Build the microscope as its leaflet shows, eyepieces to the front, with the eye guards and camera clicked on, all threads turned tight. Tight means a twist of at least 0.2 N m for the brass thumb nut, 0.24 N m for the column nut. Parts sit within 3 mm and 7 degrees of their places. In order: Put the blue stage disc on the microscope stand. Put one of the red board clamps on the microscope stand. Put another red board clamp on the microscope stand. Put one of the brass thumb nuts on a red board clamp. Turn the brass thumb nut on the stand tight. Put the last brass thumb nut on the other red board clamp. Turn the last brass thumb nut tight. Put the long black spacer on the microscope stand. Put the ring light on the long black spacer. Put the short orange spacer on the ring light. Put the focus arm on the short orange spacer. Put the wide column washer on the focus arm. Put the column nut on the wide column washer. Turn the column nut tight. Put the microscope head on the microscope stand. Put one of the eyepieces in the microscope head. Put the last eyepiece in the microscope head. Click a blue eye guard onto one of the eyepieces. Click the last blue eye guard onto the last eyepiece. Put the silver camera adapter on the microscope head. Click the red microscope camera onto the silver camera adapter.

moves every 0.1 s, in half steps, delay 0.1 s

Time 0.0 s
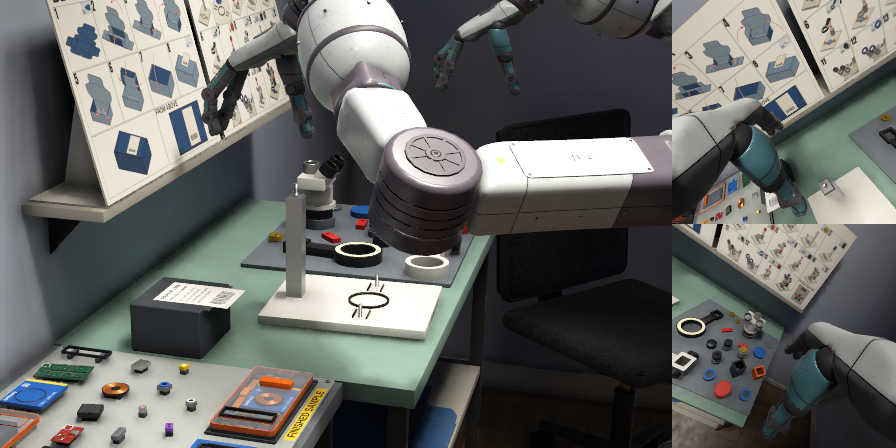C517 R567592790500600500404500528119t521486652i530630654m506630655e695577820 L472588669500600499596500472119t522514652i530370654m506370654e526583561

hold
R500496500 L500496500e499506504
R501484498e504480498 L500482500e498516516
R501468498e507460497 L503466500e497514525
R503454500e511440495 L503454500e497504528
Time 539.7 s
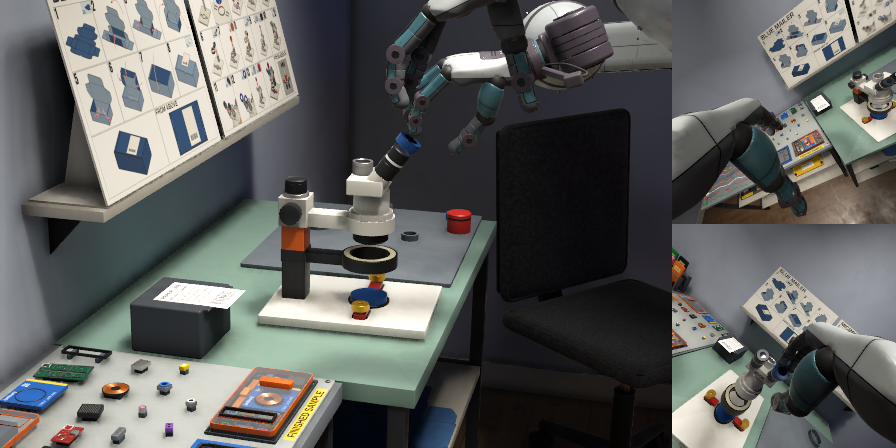C517 R538590670456589512411455499048t521523653i534592655m509593655e600574776 L538557567500600500598500478119t522514652i530370654m506370654e632552484

R489520502
R485522504
R485524504
R481530506
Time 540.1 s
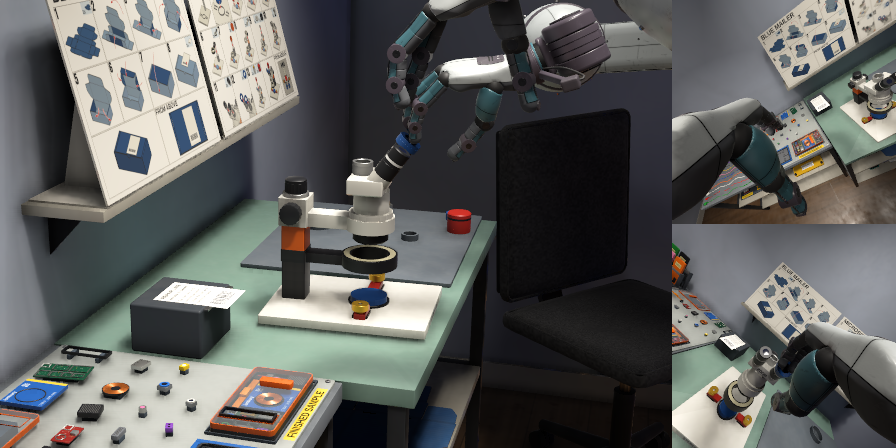C517 R537592670456589512410456500047t521523653i534591654m509591654e600574776 L538557567500600500598500478119t522514652i530370654m506370654e632552484

R481532506i500502501
Ri500503501m500502501
R488526503i500504501
R496516502m500503501
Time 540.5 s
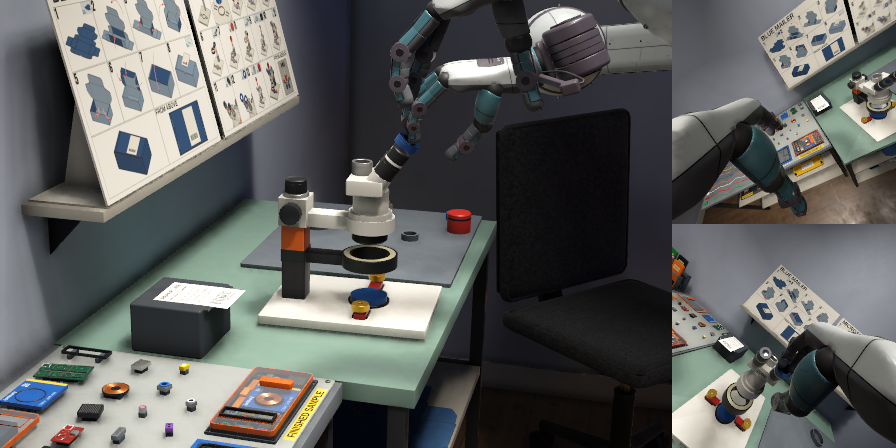C517 R537592670454588512411454500046t521523653i533590654m509591654e601576776 L539556567500600500598500478119t522514652i530370654m506370654e632552484

R502504501i500505501
R508492499i500504501m500502501e492484494
R508488499i500504501
Ri500501501
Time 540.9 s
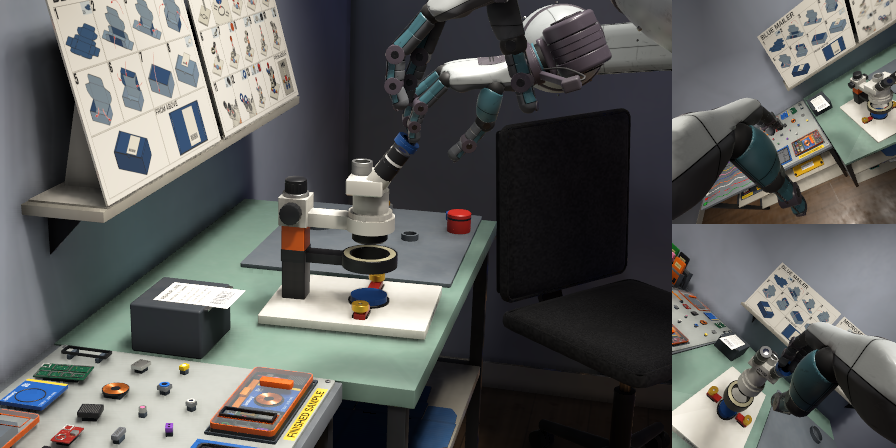C517 R538592670456589512410456500049t521523653i533593655m509593655e600575776 L537557567500600500598499478119t522514652i530370654m506370654e632552484

Ri500498500m500499500
hold
R500500500
Rt500499500
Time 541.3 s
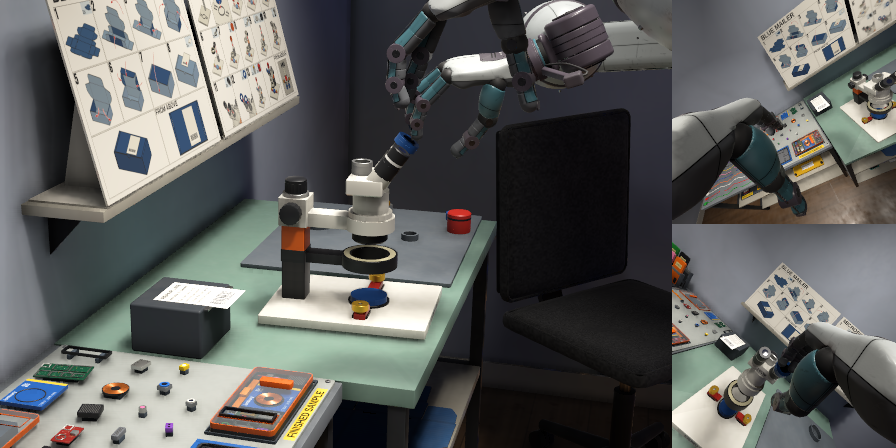C517 R539591669457590513410457500049t521523653i533593655m509593655e599573776 L538557567500600500598500478119t522514652i530370654m506370654e632552484

R501498498
R503496500
R503496500
R506494505
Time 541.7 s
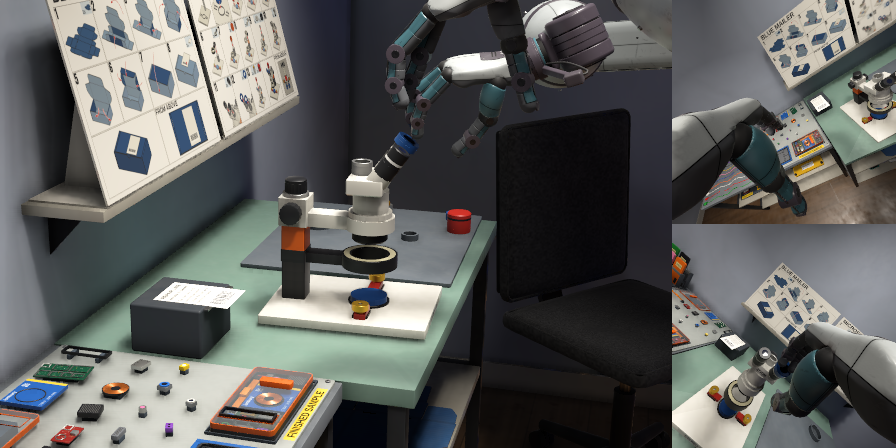C517 R539590669457590513410457500049t521523653i533593655m509593655e599573775 L538557567500600500598500478119t522514652i530370654m506370654e632552484

R509490511
R512494531
R514502552500496497500e549498555
R517514579497492493500e581498583
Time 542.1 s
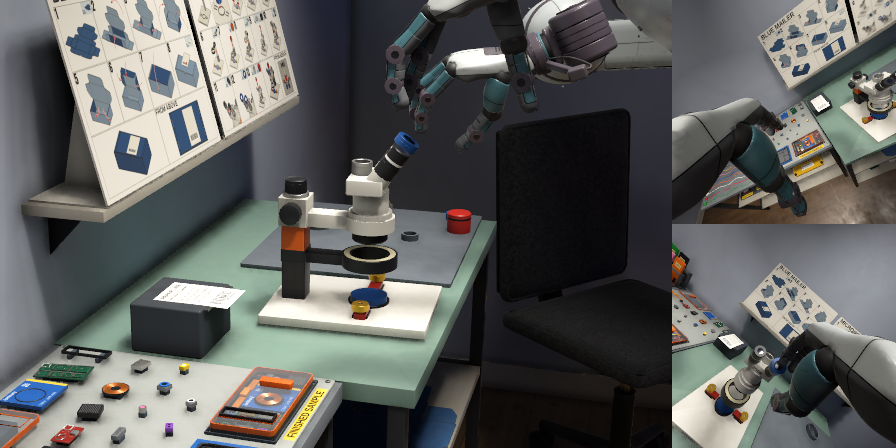C517 R541589673457590513410457500049t521523653i533593655m509593655e601573778 L537557567500600500598500478119t522514652i530370654m506370654e632552484

R517520599496488492500e611498602
R519530614497484490500e640500613
R519536620498482489500e657494611
R519540624498480486500e668486602
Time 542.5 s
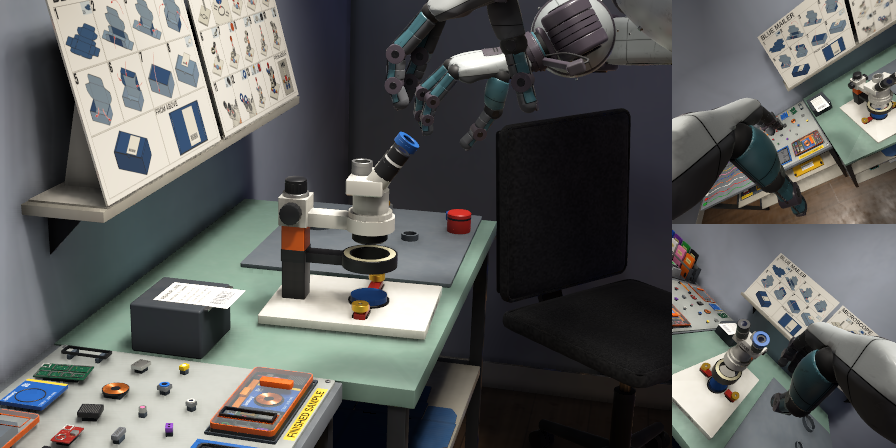C517 R544594693462592508408462492049t521523653i533593655m509593655e622572797 L537557567500600500598500478119t522514652i530370654m506370654e632552484

R518544629496478485500e673478585
R517548633497476483500m500501500e671472571
R518550636497474483500e659466553
R516550635498472482500
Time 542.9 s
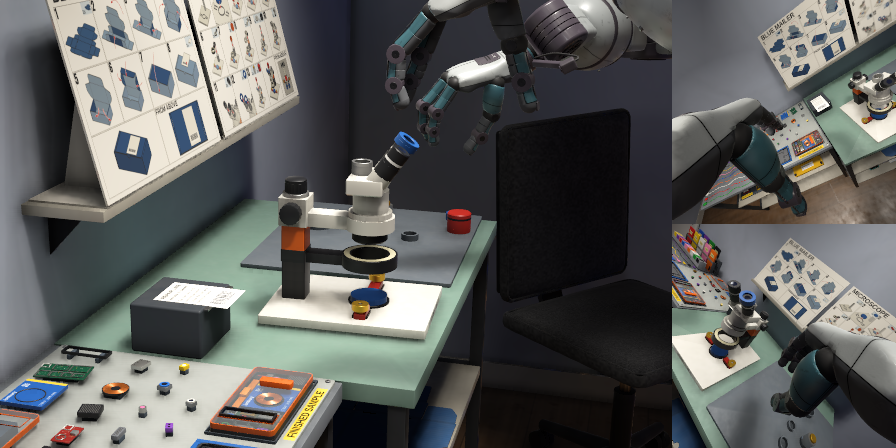C517 R549603719471596502407472477050t521523653i533593655m509593655e655568815 L538557567500600500598500478119t522514652i530370654m506370654e632552484

R515552634498472482500
R514558631500474483500
R514560631502474484500
R514562628503476482500
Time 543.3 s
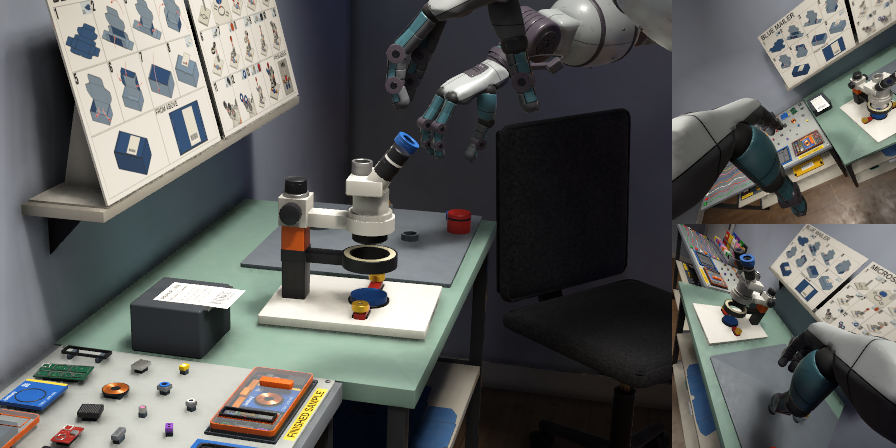C517 R553614746483598497410483459050t521523653i533593655m509594655e679563820 L538557567500600500598500478119t522514652i530370654m506370654e632552484

R515564627504476484500
R514570621503476485500
R515574617505478486500e507502500
R512576603505482489500
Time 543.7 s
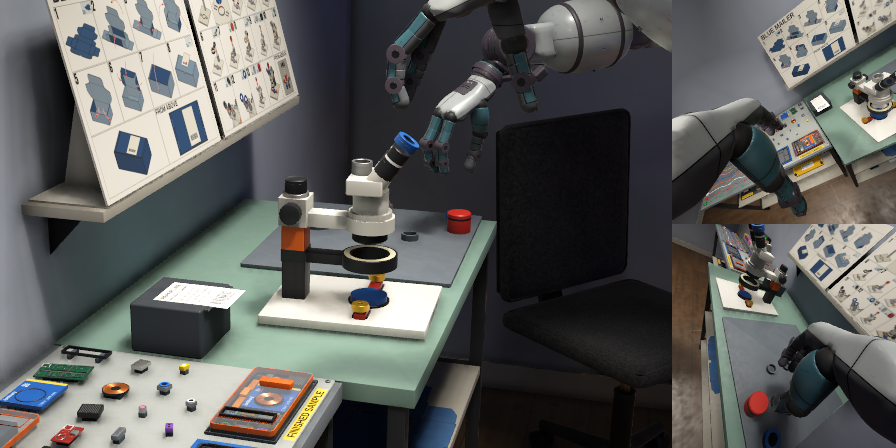C517 R556626769493600497416492446050t521523653i533593655m509594655e687563821 L538557567500600500598500478119t522514652i530370654m506370654e632552484

R510576586506486492500
R509574563505490494500
R506566536502496497500
R503550517
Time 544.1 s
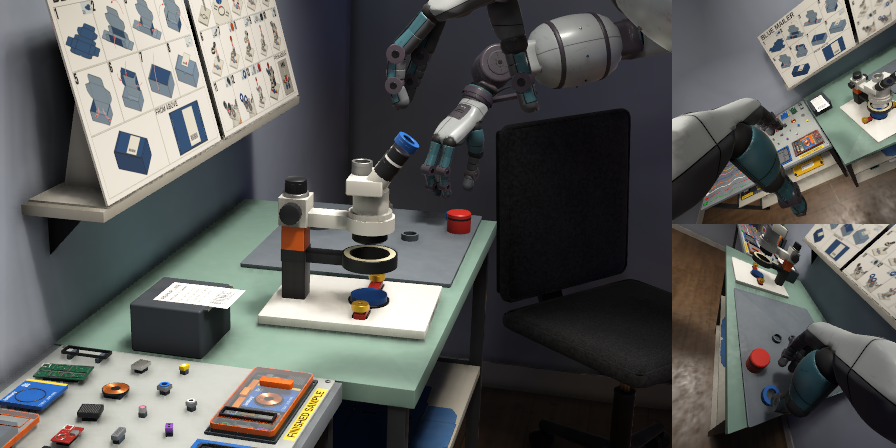C517 R558643788499600500422499437050t521523653i533593655m509594655e686565820 L538557567500600500598500478119t522514652i530370654m506370654e632552484

R501526506
hold
hold
hold
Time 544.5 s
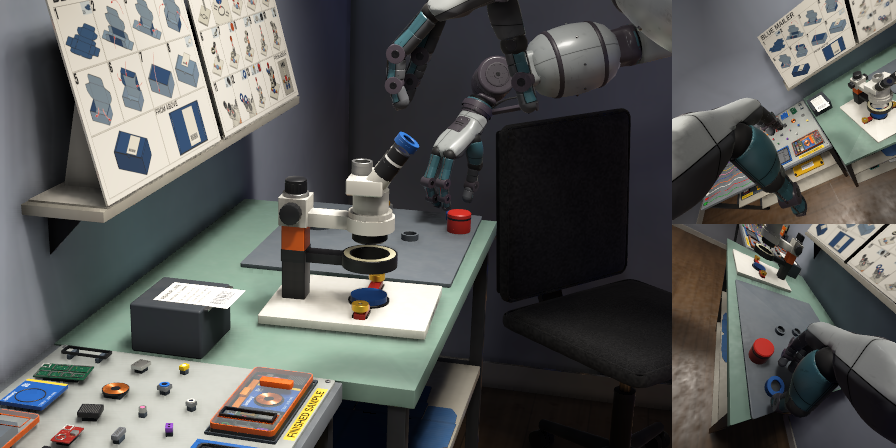C517 R559648789499600500422500437050t521523653i533593655m509594655e685567820 L538557567500600500598500478119t522514652i530370654m506370654e632552484

hold
R500516503500498500500
R500532503
R500540503
R500534500
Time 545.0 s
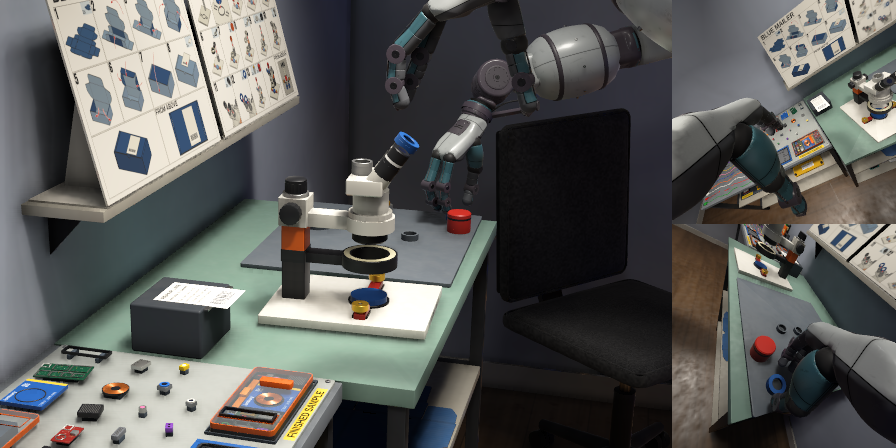C517 R559651789500600500423500437050t521523653i533593655m509594655e684568820 L538557567500600500598500478119t522514652i530370654m506370654e632552484

R500520500
hold
Ri500501500
Rt501500500
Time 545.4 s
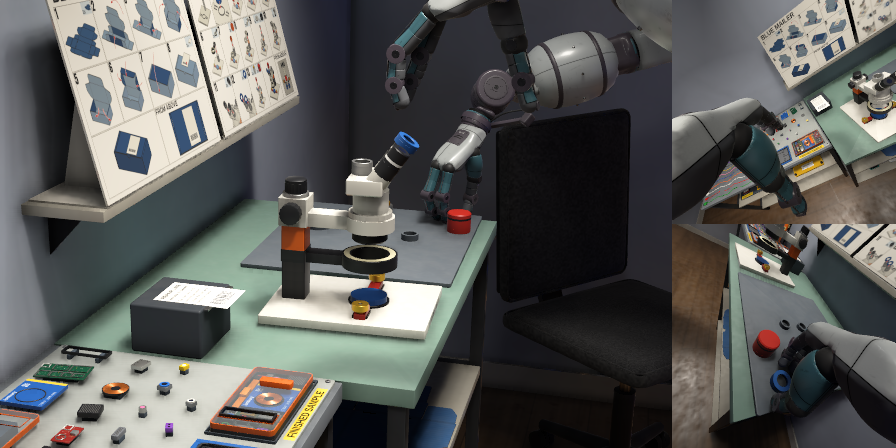C517 R559655789499600500423500437050t521522653i533593655m509593655e684569820 L538557567500600500598500478119t522514652i530370654m506370654e632552484

Rt501502501i500498500m500498500
Rt500505500i500495500m500494500
Ri500494500
R500504500t500506500i500494500m500494500
Ri500494500m500494500
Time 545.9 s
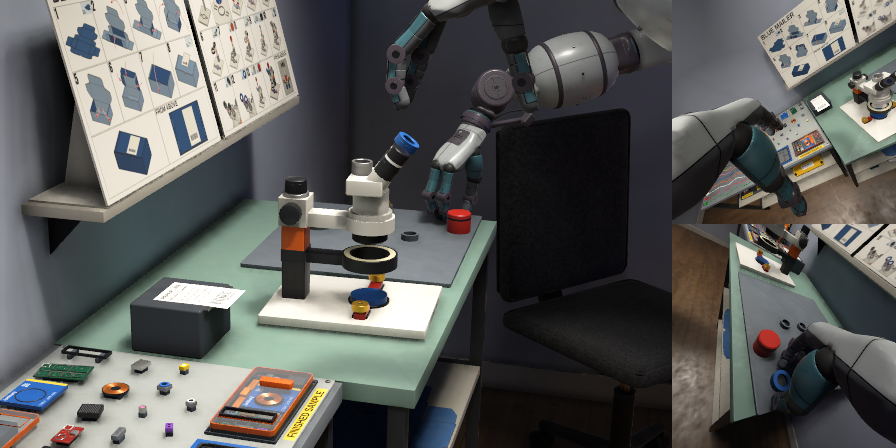C517 R559655790500600500423500437042t521525653i533588655m509588655e684569820 L538557567500600500598500478119t522514652i530370654m506370654e632552484

Rt500505500i500494500m500494500
Rt500506500i500494500m500494500
Rt500507500i500494500m500494500
Rt500502500i500499500m500494500
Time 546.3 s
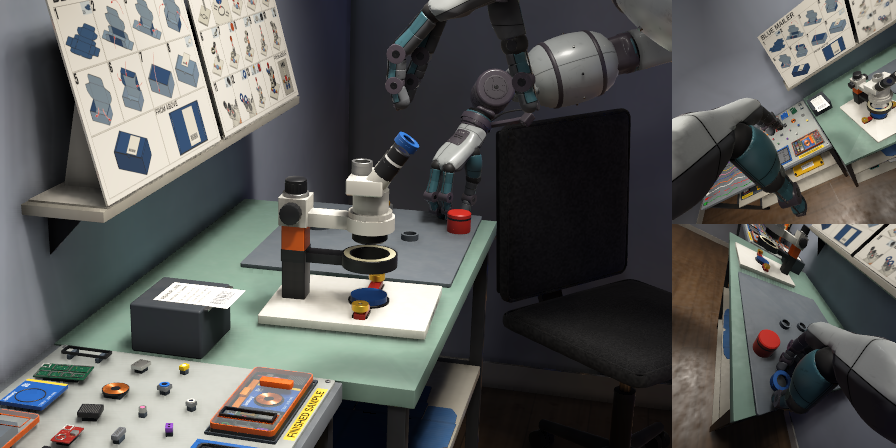C517 R559655790500600500423500437032t521528654i533581655m509580655e684569820 L538557567500600500598500478119t522514652i530370654m506370654e632552484

Rt501504499i500498499m500499499
Rt501513497i499494498m500496498
Rt502523494i499490497m500493496
Rt503528493i498487497m500490496
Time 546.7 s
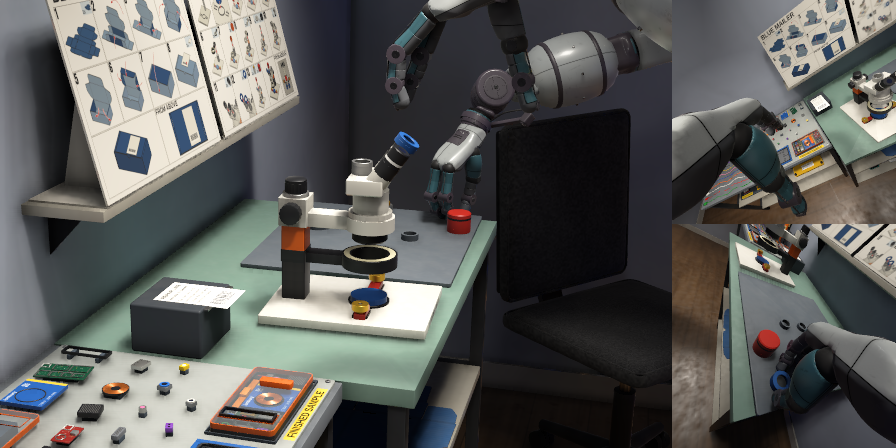C517 R559655790500600500423500437030t521529654i534580655m509579655e683569820 L538557567500600500598500478119t522514652i530370654m506370654e632552484

Rt503526493i498487496
Rm499489496
Ri498487496
Rm499490496
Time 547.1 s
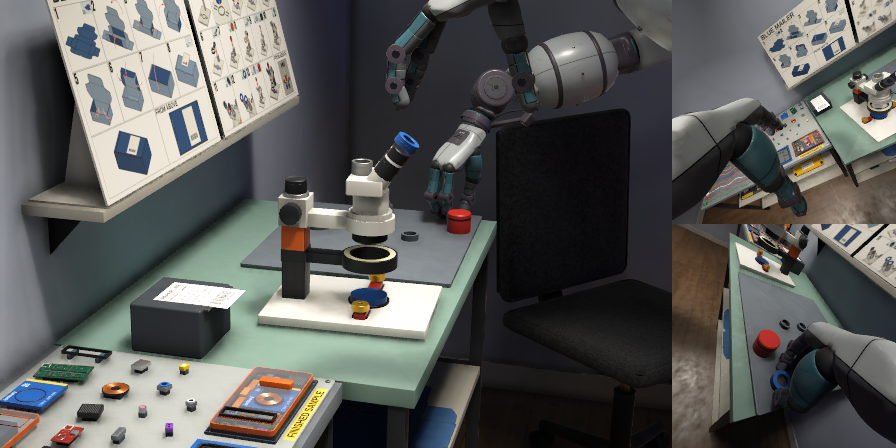C517 R559655790500600500423500437028t521530653i534580655m509578654e684569820 L538557567500600500598500478119t522514652i530370654m506370654e632552484

R500502500
R500488500
R500470497
R497446490e503478502
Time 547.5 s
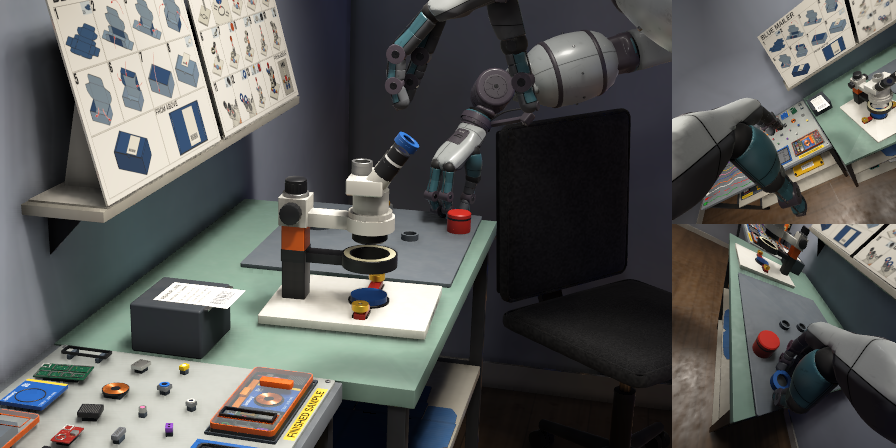C517 R559653789500600500423500437028t521531653i534580655m508578654e684569820 L537557567500600500598500478119t522514652i530370654m506370654e632552484

R496430478499502502500
R492418453496506505500
R490416429495510506500
R485414405496514509500
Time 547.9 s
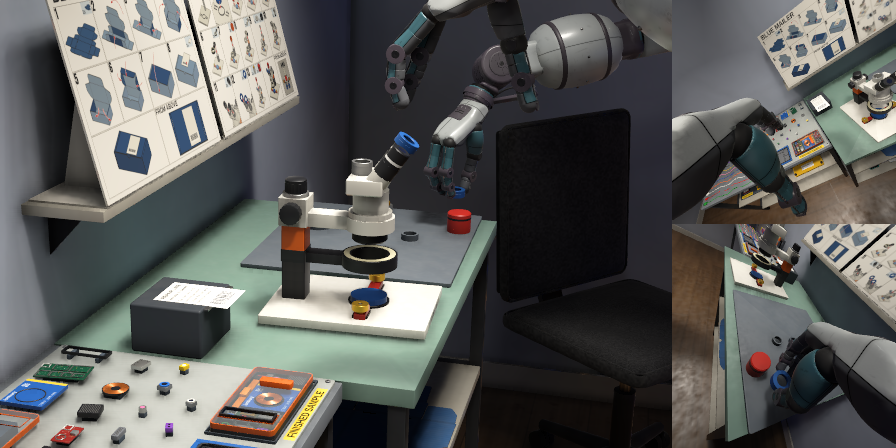C517 R557639783497600499421497439028t521531653i534580655m508578654e686565820 L538557567500600500598500478119t522514652i530370654m506370654e632552484

R481416393493516513500
R481422386494518515500
R483424384493520517500
R483428379493520517500e476496500
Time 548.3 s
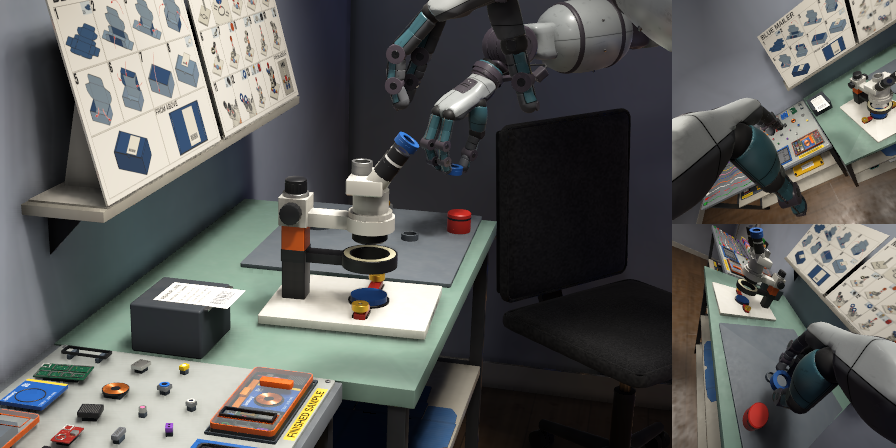C517 R553622761488599496415488449028t521531653i534580655m508578654e685563821 L538557567500600500598499478119t522514652i530370654m506370654e632552484

R482430378494520518500e458498497
R480432377493522520500e443502493
R481436376495522521500e431514490
R480438374495522521500e411524483
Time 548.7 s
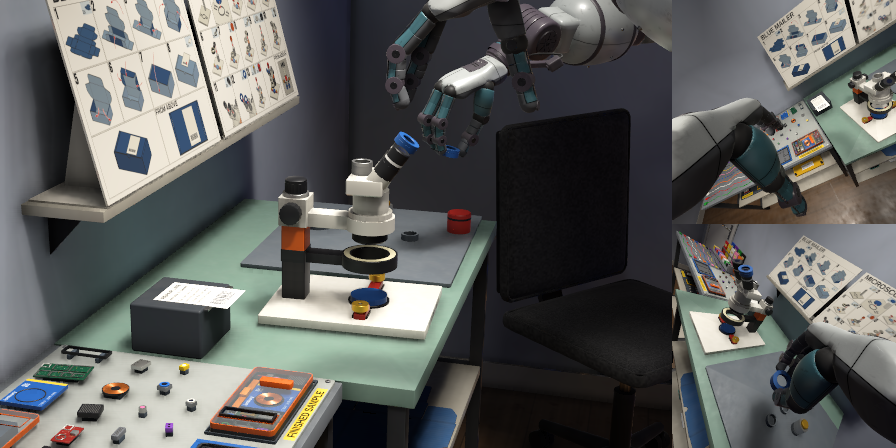C517 R549608736475597495411475463028t521531653i534580655m508578654e677563820 L538557567500600500598499478119t522514652i530370654m506370654e632552484

R478440373498522520500e388530474
R478444373498524520500e368534461
R476444372499524522500e351532447
R476448372500522520500e340528431
